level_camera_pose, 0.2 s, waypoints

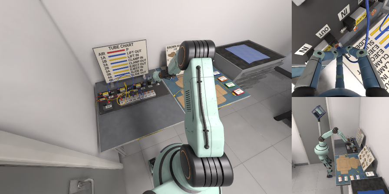R 41 629 684, -55 70 46, -54 -72 44, 0, tips 0 -3 139, 10 2 143, -10 3 143. Base. Head -20 53. Camera 709, 0 80 60, 100 0 0
R510657421445570546446428544000t500500500i500500500m500500500 B500500500 E500500

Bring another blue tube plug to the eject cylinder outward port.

R510657422455582537437442552028t500482507i509510504m490510504 E502500
